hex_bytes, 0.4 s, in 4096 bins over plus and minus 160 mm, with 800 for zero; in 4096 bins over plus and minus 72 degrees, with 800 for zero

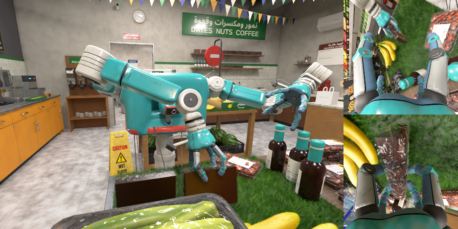R 110 271 449, 29 92 -26, 56 6 83, 48, tips 0 -35 122, 25 0 121, 0 26 122, -32 0 122. L 371 118 574, -73 58 -35, -23 27 94, 126, tips 0 73 123, 73 0 123, 0 -73 123, -73 0 123. Camera 369, 0 22 98, 100 0 0

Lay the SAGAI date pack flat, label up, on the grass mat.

81D94C65A7C77F294BBD980080080081480D80E7F38158057F380D80B7FD7FB802800800800000800800800800800800800800800800800800
